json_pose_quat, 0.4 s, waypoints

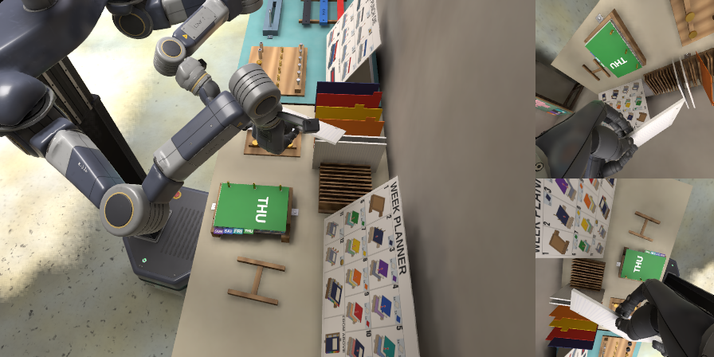R 578 -18 363, 22 83 -52, -18 -49 -85, 2, tips 15 35 125, 24 52 126, 6 54 125, -10 40 66, -21 39 60. L 483 15 361, 99 12 -1, -6 52 85, 0, tips 16 -39 124, 24 -54 126, 6 -53 125, -10 -43 56, -22 -42 51. Base. Camera 694 -528 956, -19 52 -84, 96 28 -5
{"right": {"position": [0.578, -0.018, 0.363], "rotation": [0.488, -0.861, 0.135, -0.053], "gripper": 0.002, "thumb": [0.015, 0.035, 0.125], "index": [0.024, 0.052, 0.126], "middle": [0.006, 0.054, 0.125], "ring": [-0.010, 0.040, 0.066], "little": [-0.021, 0.039, 0.060]}, "left": {"position": [0.483, 0.015, 0.361], "rotation": [0.591, 0.309, 0.639, 0.382], "gripper": 0.000, "thumb": [0.016, -0.039, 0.124], "index": [0.024, -0.054, 0.126], "middle": [0.006, -0.053, 0.125], "ring": [-0.010, -0.043, 0.056], "little": [-0.022, -0.042, 0.051]}, "base": [0.000, 0.000, 0.000]}

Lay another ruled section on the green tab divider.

{"right": {"position": [0.578, -0.019, 0.363], "gripper": 0.000, "thumb": [0.018, 0.059, 0.116], "index": [0.021, 0.043, 0.122], "middle": [0.005, 0.045, 0.121], "ring": [-0.010, 0.040, 0.061], "little": [-0.020, 0.039, 0.057]}, "left": {"position": [0.477, 0.014, 0.360], "rotation": [0.593, 0.309, 0.638, 0.383], "gripper": 0.001, "thumb": [0.016, -0.037, 0.125], "index": [0.025, -0.055, 0.126], "middle": [0.006, -0.055, 0.125]}}
